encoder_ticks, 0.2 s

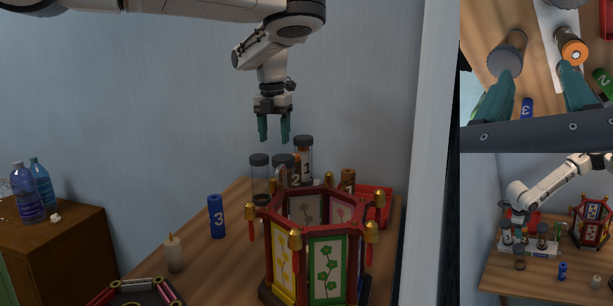R joints -28 82 -107 94 81 -74 -129, 538 522 210, 0 0 -100, 96 -28 0, 57. Torso joints 593. Base. Camera 701 -395 490, -29 90 -32, 96 28 -9
1724,2982,830,3117,2964,1210,580,57,593,0,0,2048

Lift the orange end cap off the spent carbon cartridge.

1757,2987,823,3093,2977,1220,522,48,594,0,0,2048
